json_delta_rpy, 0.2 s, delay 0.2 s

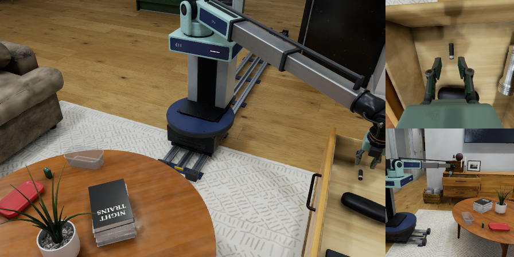R 543 868 596, -26 0 -97, 1 100 0, 37. Camera 1545 657 1333, -74 -34 -59, -42 91 1

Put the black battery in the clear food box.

{"arm": {"position": {"x": -3.4, "y": 2.1, "z": -20.2}, "rotation": {"roll": 0.0, "pitch": 0.0, "yaw": 0.4}, "grip": 0.32}}
